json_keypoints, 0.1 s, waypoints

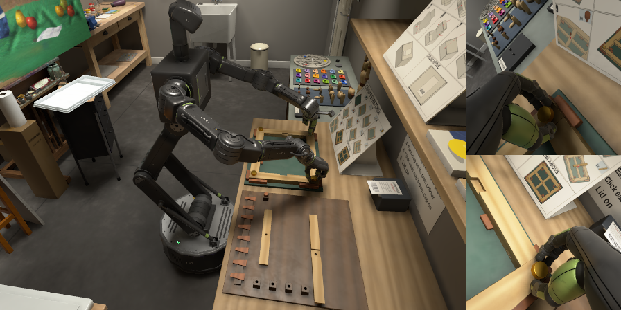R 615 -183 49, 0 1 -100, 85 53 1, 28, tips 14 26 124, 24 69 125, 6 69 125, -10 40 60, -21 40 54. L 610 173 51, -1 -1 -100, -19 -98 1, 26, tips 15 -29 123, 24 -69 125, 6 -72 125, -10 -40 58, -22 -41 53. Base. Camera 470 -1186 926, -16 77 -61, 98 18 -3
{"right": {"points": [614.2, -184.0, 169.1, 594.3, -195.8, 48.9, 634.8, -170.3, 49.3], "thumb": [14.3, 26.3, 123.8], "index": [24.1, 69.0, 125.4], "middle": [5.6, 69.4, 125.1], "ring": [-9.5, 40.2, 60.0], "little": [-21.3, 40.0, 53.9]}, "left": {"points": [610.7, 173.7, 170.7, 605.2, 150.2, 50.9, 613.9, 195.5, 50.5], "thumb": [15.1, -29.1, 123.5], "index": [24.0, -69.0, 125.4], "middle": [5.6, -71.6, 125.4], "ring": [-9.5, -39.9, 58.2], "little": [-21.8, -40.8, 53.1]}, "base": [0.0, 0.0, 0.000]}

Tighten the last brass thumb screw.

{"right": {"points": [614.1, -184.0, 168.6, 594.0, -196.0, 48.5, 634.5, -170.3, 48.8], "thumb": [14.4, 25.7, 123.8], "index": [24.1, 68.5, 125.3], "middle": [5.6, 68.6, 125.1], "ring": [-9.5, 40.7, 64.7], "little": [-21.3, 39.5, 57.7]}, "left": {"points": [610.3, 175.2, 170.7, 604.3, 151.6, 50.9, 614.0, 197.9, 50.6], "thumb": [15.1, -28.3, 124.3], "index": [23.9, -66.8, 125.4], "middle": [5.6, -69.1, 125.3], "ring": [-9.5, -39.9, 63.5], "little": [-21.3, -39.8, 57.3]}, "base": [0.0, -0.2, 0.000]}
